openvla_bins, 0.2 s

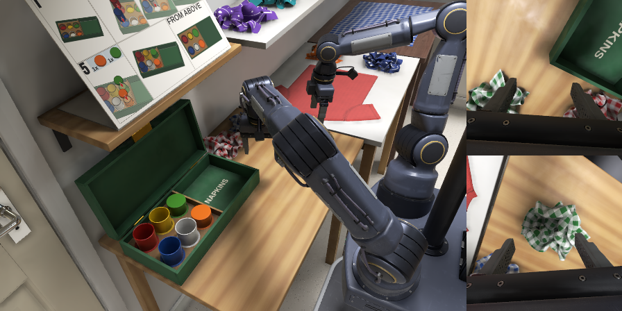R 278 -142 1163, 0 76 65, 4 65 -76, 88. L 86 -17 1069, 10 67 73, -99 -3 16, 79. Base. Camera 802, -8 -77 -64

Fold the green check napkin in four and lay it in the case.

134 135 131 125 110 109 197 142 130 123 129 135 134 177 128 128 128
